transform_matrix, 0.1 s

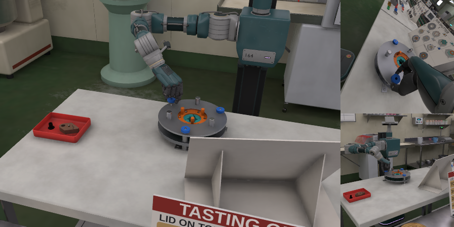R 430 -273 96, -2 1 -100, 34 94 1, 17, tips 15 24 124, 15 66 126, 7 45 63, -10 43 56, -22 41 51. Base. Camera 1509 13 718, -82 -22 -52, -27 96 2
matrix: -0.939 0.342 -0.015 0.430 0.342 0.940 0.013 -0.273 0.018 0.007 -1.000 0.096; gripper: 0.017; thumb: 0.015 0.024 0.124; index: 0.015 0.066 0.126; middle: 0.007 0.045 0.063; ring: -0.010 0.043 0.056; little: -0.022 0.041 0.051
base: 0.000 0.000 0.000

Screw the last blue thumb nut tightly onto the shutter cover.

matrix: -0.930 0.367 -0.033 0.431 0.367 0.930 0.012 -0.275 0.036 -0.001 -0.999 0.091; gripper: 0.002; thumb: 0.016 0.032 0.122; index: 0.016 0.058 0.123; ring: -0.010 0.042 0.056; little: -0.021 0.041 0.051
